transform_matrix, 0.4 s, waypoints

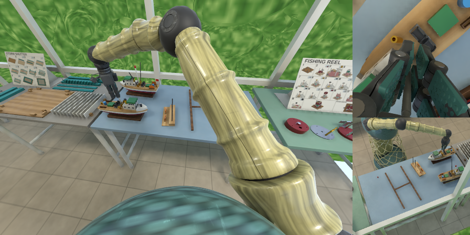R 814 266 984, 0 0 -100, 98 21 0, 7. Base. Camera 130 -14 1408, 70 -12 -71, -16 -99 0
matrix: -0.208 0.978 -0.002 0.814 0.978 0.208 0.003 0.266 0.004 -0.001 -1.000 0.984; gripper: 0.007
base: 0.000 0.000 0.000

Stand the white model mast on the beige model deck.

matrix: -0.209 0.978 -0.001 0.814 0.978 0.209 0.003 0.266 0.003 -0.001 -1.000 0.983; gripper: 0.022
